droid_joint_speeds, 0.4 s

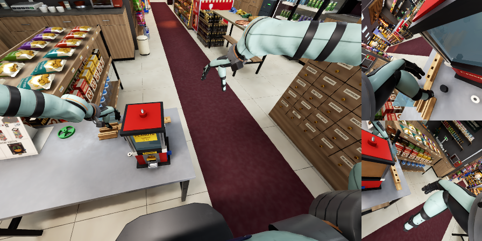R joints 101 82 -88 109 111 -58 36, 510 -232 382, 0 0 -100, 87 50 0, 81, tips 13 -10 103, 18 89 104, 3 90 105. L joints 109 54 -133 98 58 -14 76, 553 193 198, 1 0 -100, -89 46 -1, 42, tips 12 -12 104, 18 -66 105, 3 -66 105. Torso joints 301. Base. Head -12 45. Camera 109 -17 667, 64 -15 -76, -21 -98 1

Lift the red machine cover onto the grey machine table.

[0.00, 0.00, 0.00, -0.01, 0.00, 0.00, 0.00, 0.00, 0.000, 0.000, 0.000, 0.000, 0.000, 0.000, 0.000, 0.000, 0.000, 0.73, 0.34, -0.07, 0.51, 1.41, -0.26, -1.17, 0.49, 0.000, 0.000, 0.000, 0.000, 0.000, 0.000, 0.000, 0.000, 0.000, 0.000, 0.000, 0.000, 0.000, 0.00, 0.00]
